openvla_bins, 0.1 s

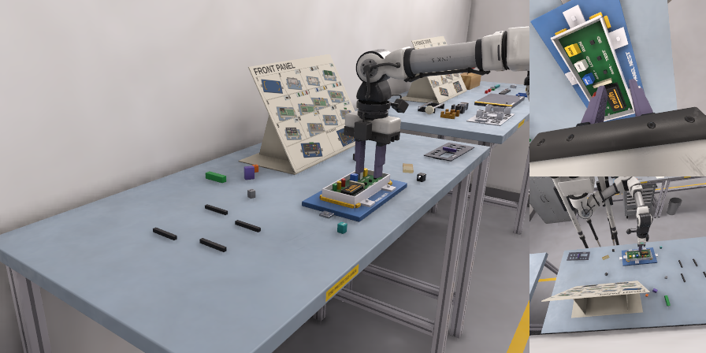R 230 -16 1063, 1 94 34, 72 23 -66, 36. Base. Camera 416, 0 -94 -34

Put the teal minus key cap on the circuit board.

128 128 128 128 128 128 83 126 140 128
